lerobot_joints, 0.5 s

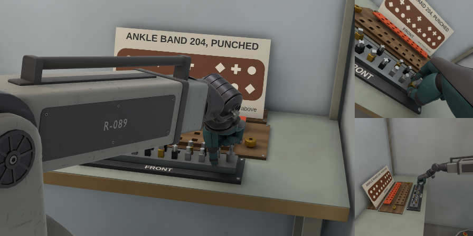R joints 3 76 58 25 -38 -37, 691 37 33, 10 4 -99, 94 33 11, 0, tips 15 40 121, 16 68 122, 7 32 70, -8 29 65, -17 31 56. Torso joints 696. Base. Camera -280 -465 604, 78 48 -41, 53 -84 3
{"j1.pos": 2.5, "j2.pos": 76.2, "j3.pos": 58.1, "j4.pos": 25.0, "j5.pos": -37.8, "j6.pos": -36.5, "grip.pos": 0, "thumb_x.pos": 15.4, "thumb_y.pos": 40.1, "thumb_z.pos": 121.0, "index_x.pos": 15.8, "index_y.pos": 68.2, "index_z.pos": 122.4, "middle_x.pos": 6.9, "middle_y.pos": 32.4, "middle_z.pos": 70.2, "ring_x.pos": -8.2, "ring_y.pos": 28.9, "ring_z.pos": 64.8, "little_x.pos": -17.1, "little_y.pos": 30.8, "little_z.pos": 56.4, "t1.pos": 696.3, "forward.pos": 0.0, "left.pos": 0.0, "turn_left.pos": 0.0}

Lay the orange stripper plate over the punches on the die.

{"j1.pos": 2.4, "j2.pos": 76.4, "j3.pos": 56.9, "j4.pos": 24.8, "j5.pos": -37.9, "j6.pos": -36.3, "grip.pos": 12, "thumb_x.pos": 15.3, "thumb_y.pos": 27.9, "thumb_z.pos": 122.0, "index_x.pos": 15.3, "index_y.pos": 71.9, "index_z.pos": 122.9, "middle_x.pos": 6.9, "middle_y.pos": 35.5, "middle_z.pos": 82.9, "ring_x.pos": -8.2, "ring_y.pos": 30.9, "ring_z.pos": 74.9, "little_x.pos": -17.3, "little_y.pos": 31.6, "little_z.pos": 65.8, "t1.pos": 696.3, "forward.pos": 0.0, "left.pos": 0.0, "turn_left.pos": 0.0}
